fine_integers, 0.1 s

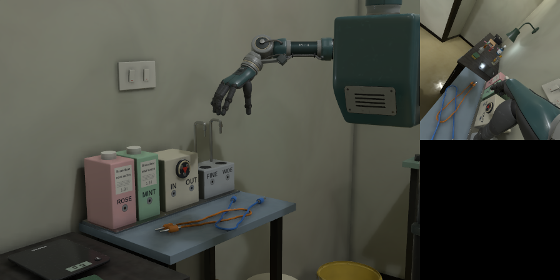R 556 -183 311, 9 8 -99, 17 98 10, 96, tips 15 -12 123, 21 106 124, 4 106 125, -13 107 122, -28 104 102. Base. Camera -348 1140 511, 59 -78 -18, -80 -60 -1
55650,-18335,31104,2642,30492,1364,9600,1498,-1207,12305,2110,10566,12423,398,10634,12532,-1251,10671,12162,-2813,10438,10222,0,0,0

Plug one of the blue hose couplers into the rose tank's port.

53781,-19334,31127,-498,30353,-2089,9600,1492,-1200,12307,2112,10562,12425,393,10631,12533,-1256,10665,12164,-2815,10434,10224,13,-14,1
